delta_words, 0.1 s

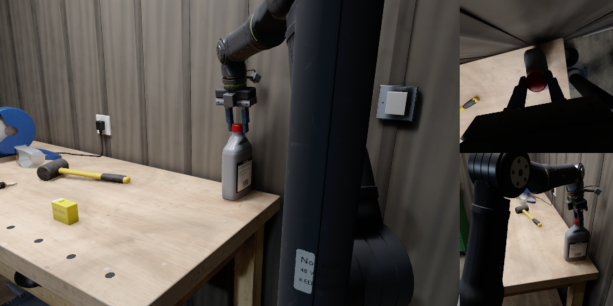R 29 176 972, 10 98 18, 87 0 -50, 38. Camera 394, 0 25 97, 100 -2 0

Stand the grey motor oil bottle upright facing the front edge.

R left 1 up 20 tipaway 0 close 38
